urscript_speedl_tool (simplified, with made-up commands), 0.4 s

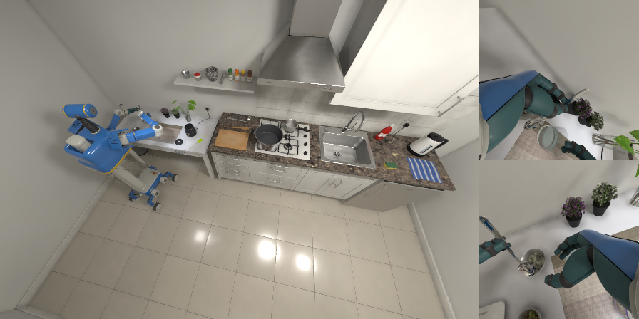R -1207 1390 1512, -72 65 25, 63 44 64, 48, tips 15 15 125, 24 79 125, 6 78 126. L -1292 1354 1602, 98 13 16, 21 -58 -79, 0, tips 14 -41 124, 24 -53 125, 6 -53 126. Base. Camera 1569, -2 85 53, 100 2 0

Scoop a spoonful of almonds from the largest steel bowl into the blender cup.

right: speedl(in_tool([0.021, 0.040, 0.047, -0.28, -0.40, -0.52]), a=5)
right: rq_move(111)
right: set_thumb([0.002, -0.009, 0.000])
right: set_index([0.000, 0.004, 0.000])
right: set_middle([0.000, 0.010, 0.000])
left: speedl(in_tool([0.044, -0.078, -0.037, 0.43, 0.40, 0.37]), a=5)
left: rq_move(255)
left: set_thumb([0.000, 0.000, 0.000])
left: set_index([0.000, 0.000, 0.000])
left: set_middle([0.000, 0.000, 0.000])
set_base([0.000, 0.000, 0.000])
